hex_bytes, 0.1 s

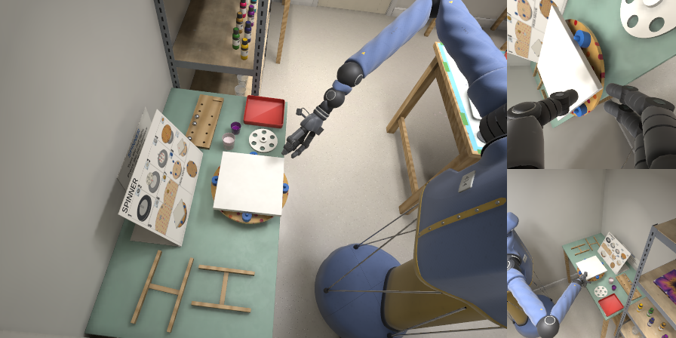R 205 981 685, -55 71 -45, 55 71 45, 42, tips 0 -33 176, 15 31 178, -15 31 178. Base. Camera 1114, 5 85 52, 100 -6 0

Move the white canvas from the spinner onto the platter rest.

80A81187C800800800B9E800800800800800800800800800800800800
